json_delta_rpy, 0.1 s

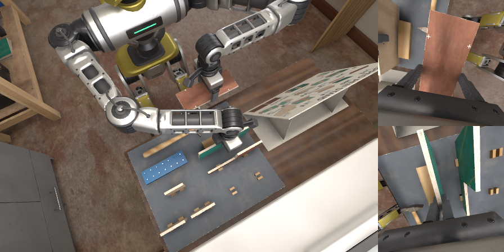R 488 81 96, 0 -1 -100, 100 1 0, 8. L 302 117 175, 0 0 -100, -100 0 0, 86. Base. Camera 621 -86 806, -33 11 -94, 47 88 -6

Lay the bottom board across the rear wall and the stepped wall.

{"right": {"grip": 0.29}, "left": {"grip": 0.69}}
